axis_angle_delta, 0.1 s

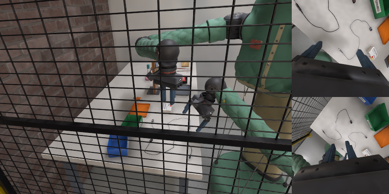R 677 -32 243, 0 0 -100, 38 -93 0, 32. L 540 -37 87, 31 -31 -90, -5 -95 31, 110. Camera 1039 544 621, -37 -81 -47, -89 44 -7

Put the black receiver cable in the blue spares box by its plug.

right position: -1.3 5.7 -3.5; rotation: 0.00 0.01 1.00 4.0
left position: -4.8 0.6 -0.9; rotation: 0.17 0.87 -0.46 0.3
